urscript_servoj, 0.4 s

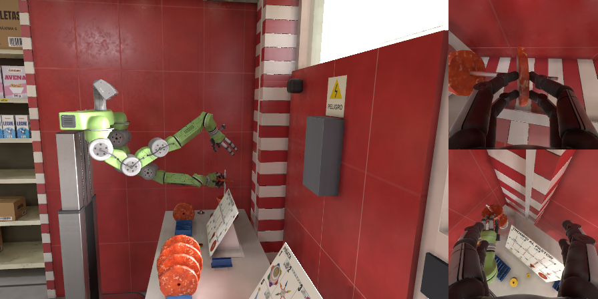R joints -18 55 53 17 46 -104 106, 740 79 554, 50 41 -76, 63 -78 0, 126, tips 18 -74 147, 18 74 147, -18 74 147, -18 -74 147. L joints -8 6 55 25 -63 -62 -79, 739 309 296, 69 70 -19, 16 11 98, 13, tips 19 14 147, 18 -15 147, -18 -14 146, -18 15 146. Torso joints 770. Base. Camera 538 -1669 864, 11 98 -17, 99 -11 1
servoj([-0.3161, 0.9554, 0.9277, 0.2922, 0.8086, -1.8230, 1.8445]) # right
rq_move(0) # right
set_thumb([0.018, -0.074, 0.147]) # right
set_index([0.018, 0.074, 0.147]) # right
set_middle([-0.018, 0.074, 0.147]) # right
set_ring([-0.018, -0.074, 0.147]) # right
servoj([-0.1321, 0.1125, 0.9652, 0.4312, -1.0919, -1.0778, -1.3804]) # left
rq_move(228) # left
set_thumb([0.019, 0.014, 0.147]) # left
set_index([0.018, -0.015, 0.147]) # left
set_middle([-0.018, -0.014, 0.146]) # left
set_ring([-0.018, 0.015, 0.146]) # left
set_torso([0.770])
set_base([0.000, 0.000, 0.0000])

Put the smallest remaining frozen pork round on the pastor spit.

servoj([-0.3162, 0.9716, 0.9182, 0.2856, 0.8092, -1.8243, 1.8454]) # right
servoj([-0.1090, 0.2087, 0.8910, 0.3096, -0.8907, -1.0422, -1.4483]) # left
rq_move(203) # left
set_thumb([0.019, 0.022, 0.146]) # left
set_index([0.018, -0.021, 0.146]) # left
set_middle([-0.018, -0.021, 0.146]) # left
set_ring([-0.018, 0.022, 0.146]) # left
set_torso([0.766])
set_base([0.000, 0.000, -0.0002])
